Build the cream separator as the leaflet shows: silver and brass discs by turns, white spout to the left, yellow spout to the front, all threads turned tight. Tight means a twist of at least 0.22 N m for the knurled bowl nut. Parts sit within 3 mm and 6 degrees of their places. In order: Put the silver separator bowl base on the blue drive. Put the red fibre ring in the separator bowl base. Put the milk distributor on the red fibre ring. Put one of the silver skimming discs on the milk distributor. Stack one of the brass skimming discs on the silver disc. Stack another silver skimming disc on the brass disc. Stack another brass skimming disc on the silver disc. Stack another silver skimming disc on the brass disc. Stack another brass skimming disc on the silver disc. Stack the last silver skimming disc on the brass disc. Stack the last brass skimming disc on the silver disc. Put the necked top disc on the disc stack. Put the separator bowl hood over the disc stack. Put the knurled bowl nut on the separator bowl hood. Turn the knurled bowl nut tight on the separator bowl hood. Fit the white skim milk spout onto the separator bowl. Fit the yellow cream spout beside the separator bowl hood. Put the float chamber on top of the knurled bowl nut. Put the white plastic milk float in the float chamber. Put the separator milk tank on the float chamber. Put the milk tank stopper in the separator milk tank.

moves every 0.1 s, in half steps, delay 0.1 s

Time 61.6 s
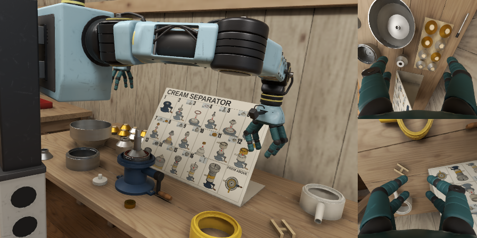C513 R568562434500600500436500577037t519474632i519527631m481526631r481475631e525496371 L435545592500600500545500589112t519566631i519434631m481434631r481566631e366502561

B507546446
B506536458
B504524473
B501510489
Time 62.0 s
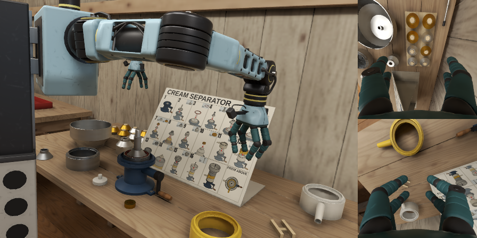C513 R555562427500600500449500586037t519474632i519527631m481526631r481475631e502496372 L450545605500600500559500581112t519566631i519434631m481434631r481566631e377502586

hold
hold
hold
hold
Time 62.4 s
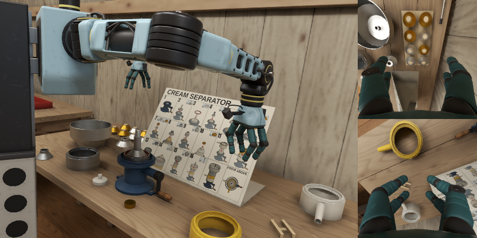C513 R554563425500600501451499587037t519474632i519527631m481526631r481475631e499496372 L452545605500600500561500579112t519566631i519434631m481434631r481566631e378502589

hold
L503518492t500488500i500512500m500512500r500488500
L511536477
L522566459t500489500i500511500m500511500r500489500
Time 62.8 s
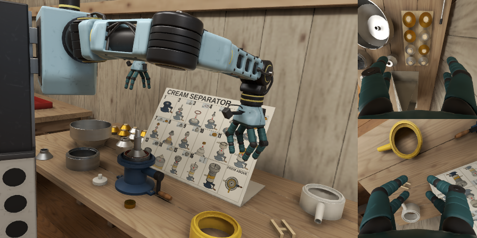C513 R554563426500600500451500587037t519474632i519527631m481526631r481475631e500496372 L452546606500600500561500580112t519564631i519436631m481436631r481564631e378502589

L532590446t500489499i500510499m500510499r500490499
L538612435t500489500i500511500m500511500r500489500
L543626427t500489500i500511500m500511500r500489500
L543634423t500497500i500506500m500506500r500494500
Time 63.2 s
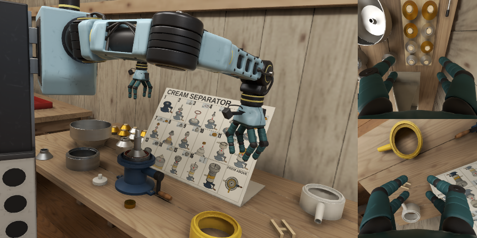C513 R554563426500600500451500587037t519474632i519527631m481526631r481475631e500496372 L457559598499600500561500580081t519548631i519450631m481450631r481550631e381506589

L543638423498500498500t500488499i500519499m500519499r500481499
L539636429t500497500i500504500m500504500r500496500
L534632436t500486499i500518498m500518498r500481498
L525614451t500504500i500495500m500495500r500505500
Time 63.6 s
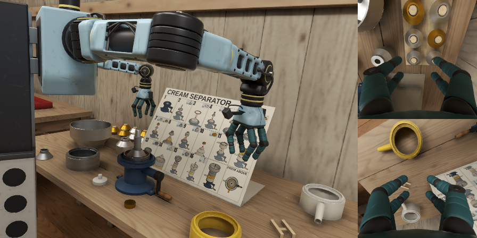C513 R554563426500600500451500587037t519474632i519527631m481526631r481475631e500496372 L464581587499600499560501580057t519537631i519464631m481464631r481536631e389514588

L517592466
L509562481
L503536492
hold
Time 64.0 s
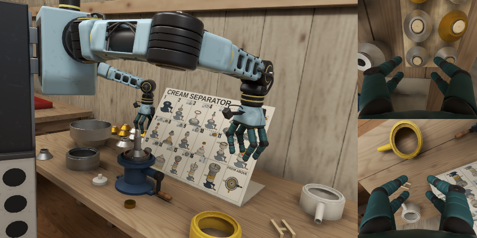C513 R554563426500600500451500587037t519474632i519527631m481526631r481475631e500496372 L468597580499600499560501580063t519540631i519461631m481461631r481539631e394522585

hold
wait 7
L498500502
hold
hold
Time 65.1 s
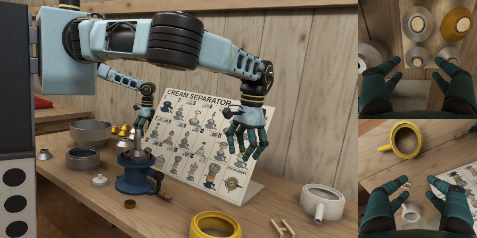C513 R554563426500600500451499587037t519474632i519527631m481526631r481475631e500496372 L468599580500600499560500580065t519541631i519460631m481460631r481541631e395523585

hold
L496518501
L495538503502500500500
L495556503
L496560501
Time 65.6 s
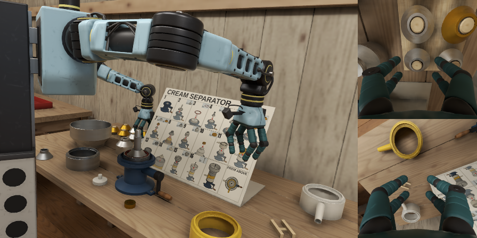C513 R554563426500600500451499587037t519474632i519527631m481526631r481475631e500496372 L468603581500600500560500580065t519541631i519459631m481460631r481541631e395524585

L496548499
L498530500
L498514498
hold
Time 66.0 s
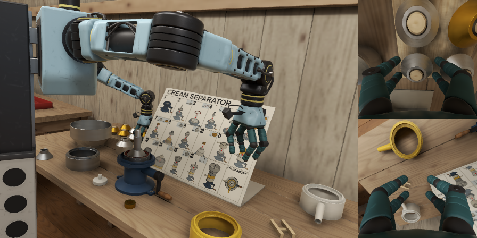C513 R554563426500600500451500587037t519474632i519527631m481526631r481475631e500496372 L468610581500600500560500580065t519541631i519459631m481459631r481541631e397527583

hold
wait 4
Lt500489500i500510500m500510500r500490500
L498498500500498500500t500496500i500506500m500506500r500494500
Lt500496500i500504500m500504500r500496500
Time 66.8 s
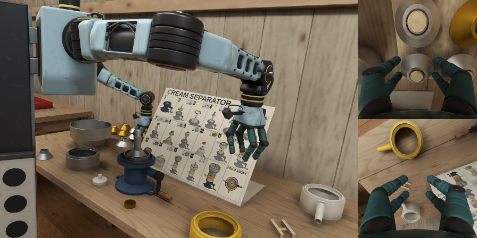C513 R554563426500600500451499587037t519474632i519527631m481526631r481475631e500496372 L468611581500600500560500580063t519539631i519461631m481461631r481539631e397527583

Lt500498500i500503500m500503500r500497500
L498500500t500493500i500509499m500510499r500490499
Lt500489498i500516497m500517497r500483497
Lt500488498i500518497m500518497r500482497
L498496500m500518497
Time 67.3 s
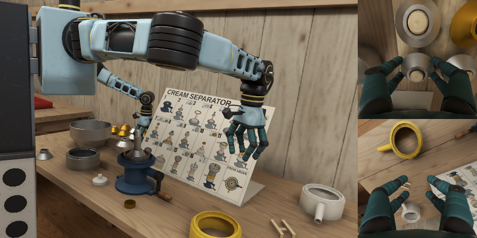C513 R554563426500600500451499587037t519474632i519527631m481526631r481475631e500496372 L468611581500600500560500580054t519535631i519465631m481464631r481535631e397527583

L498480500
L498460500500502498500e494476511
L498444498e492472513
L497432492500504500500
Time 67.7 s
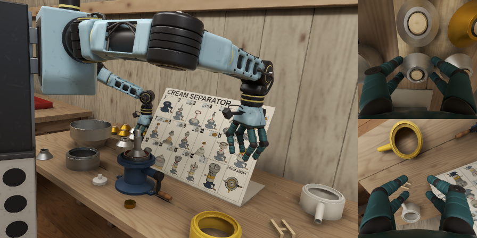C513 R554563426500600500451499587037t519474632i519527631m481526631r481475631e500496372 L468609581500600500560500580053t519534631i519465631m481464631r481535631e396526583

L488422468500504500500
L481416439500506500500
L472416403498508500500
L464420375498510502500
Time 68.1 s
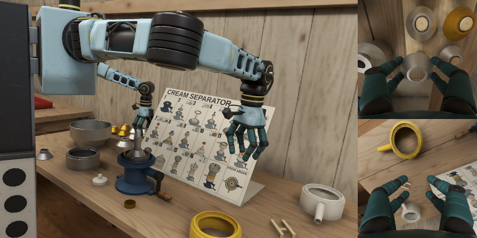C513 R554563426500600500451499587037t519474632i519527631m481526631r481475631e500496372 L467598578501600501561499579053t519534631i519465631m481464631r481535631e393521586

L458428358498510502500
L457434350500510502500
L462440345500510502500
L470442342498512502500
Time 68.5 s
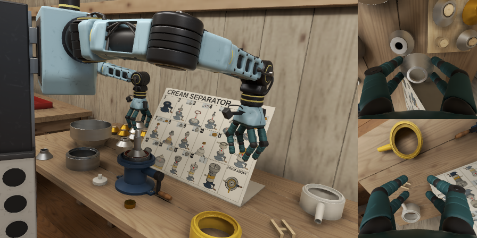C513 R554563426500600500451499587037t519474632i519527631m481526631r481475631e500496372 L462586558501600501565499576053t519534631i519465631m481465631r481535631e391519586

L481442342498512502500
L491440341498510502500
L505440341498510502500e637532449
L515440341498510502500e659504438
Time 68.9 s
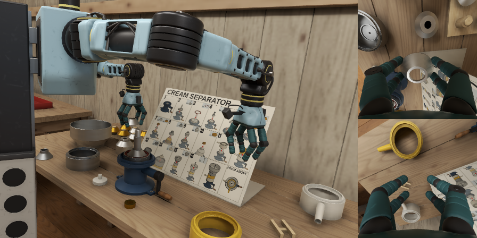C513 R554563426500600500451500587037t519474632i519527631m481526631r481475631e500496372 L458576533501600501570499572053t519534631i519465631m481465631r481535631e403524583

L529440343498512500500e672462430
L539442346500512500500e670440416
L544446347500512500500e656434397
L548454349500510500500e636434384
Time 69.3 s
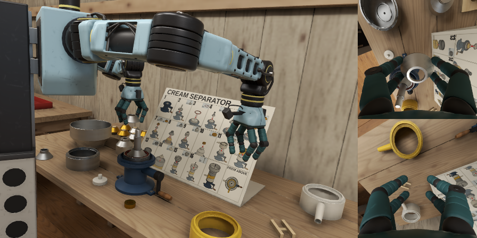C513 R554563426500600500451500587037t519474632i519527631m481526631r481475631e500496372 L462565505500600501574499567053t519534631i519465631m481465631r481535631e430522573

L548472353498510500500e609454378
L544498367498508500500
L532532406498506500500
L518562446
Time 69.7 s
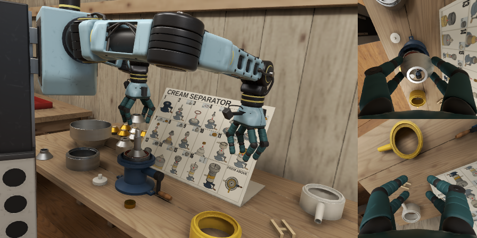C513 R554563425500600500451500587037t519474632i519527631m481526631r481475631e500496372 L470560481499600501578499563053t519534631i519465631m481465631r481535631e449514553

L505576479496502497500
L501576494
L498556500
L498534500
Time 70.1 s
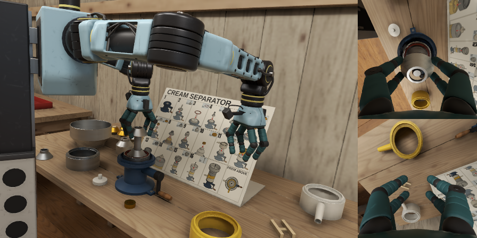C513 R554563425500600500451499587037t519474632i519527631m481526631r481475631e500496372 L473569474499600501579500561053t519534631i519465631m481465631r481535631e451517547

hold
hold
hold
hold
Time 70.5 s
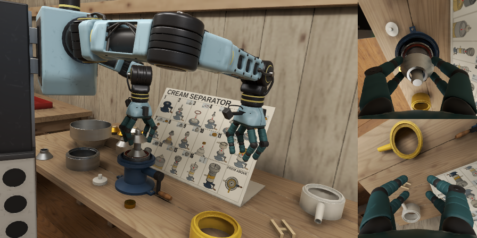C513 R554563425500600501451499587037t519474632i519527631m481526631r481475631e500496372 L473575474500600500579500561053t519534631i519465631m481465631r481535631e451519547

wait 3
L498506500
L498512502
L498512502
L498508502
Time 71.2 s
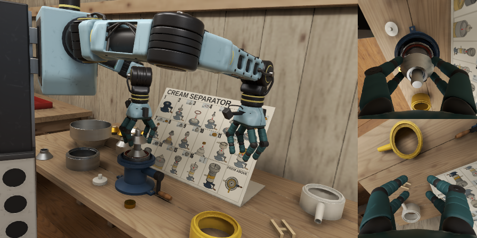C513 R554563426500600501451499587037t519474632i519527631m481526631r481475631e500496372 L473576474500600500579500561053t519534631i519465631m481465631r481535631e451519547

hold
hold
hold
L498512502
L498524502
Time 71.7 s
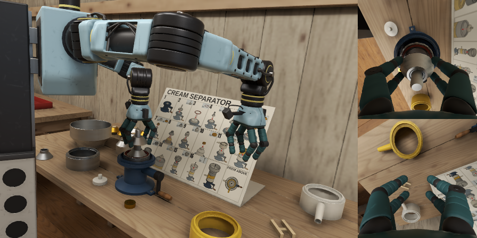C513 R554563426500600501451499587037t519474632i519527631m481526631r481475631e500496372 L473577474500600500579500561053t519534631i519465631m481465631r481535631e450520547

L498536502
L498538500
L496532499
L498520502
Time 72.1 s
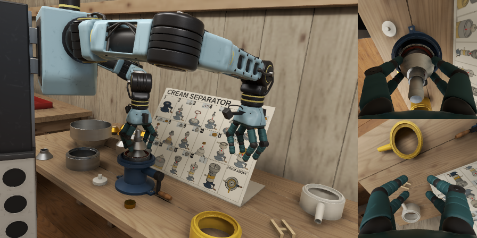C513 R554563426500600500451499587037t519474632i519527631m481526631r481475631e500496372 L473582474500600500579500561053t519534631i519465631m481465631r481535631e450522547

L498510502
hold
hold
hold
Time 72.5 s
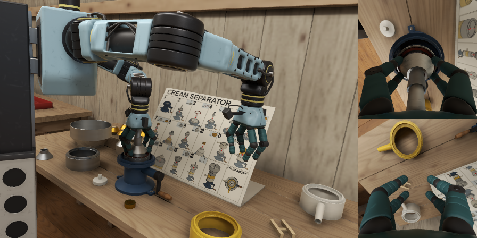C513 R554563426500600501451499587037t519474632i519527631m481526631r481475631e500496372 L473585474500600500579500561053t519534631i519465631m481465631r481535631e449523547

Lt500492499i501513498m501513498r501488498
L496496499t500497500i500504500m500505500r500496500
Lt500501500i500499500m500499500r500501500
L498494500t500503500i500497500m500497500r500503500
L498478502t500505500i500495500m500495500r500505500
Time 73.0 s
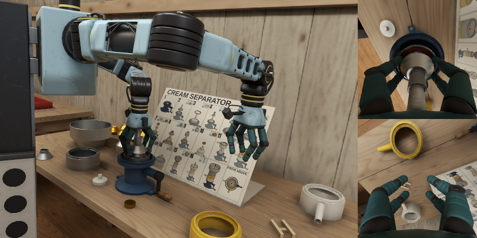C513 R554563426500600500451499587037t519474632i519527631m481526631r481475631e500496372 L473585474500600500579500561056t519535631i519463631m481463631r481536631e449523547

L498456502t500506500i500495500m500495500r500506500
L498428502r500504500
L498406502t500502500i500498500m500499500r500502500
L498392502
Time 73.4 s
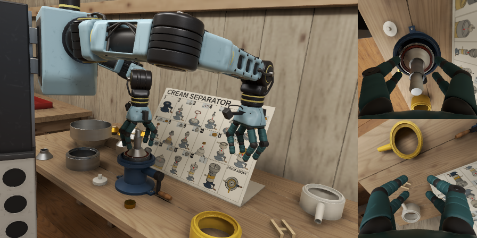C513 R554563426500600501451499587037t519474632i519527631m481526631r481475631e500496372 L473579474500600500579500561065t519541631i519459631m481459631r481541631e450521547

L494392511
L483416550500498500500
L470450597500494502500
L460484634500492502500
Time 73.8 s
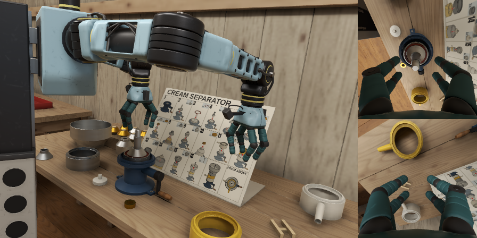C513 R554563425500600501451499587037t519474632i519527631m481526631r481475631e500496372 L472561478501600500579500562066t519541631i519459631m481459631r481541631e451514550

L453508655502492502500
L450524661502492500500
L450532661502492500500
L451536659502490502500
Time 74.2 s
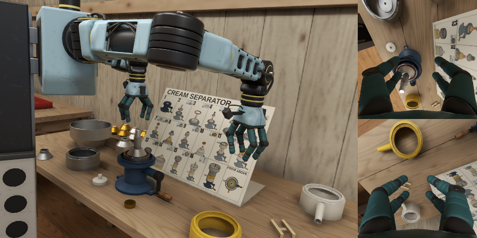C513 R554563426500600500451499587037t519474632i519527631m481526631r481475631e500496372 L466562499501600499576500565066t519541631i519459631m481459631r481541631e437513570

L450538661502490502500
L450542661502490502500
L450544661502492502500
L450544661502492500500
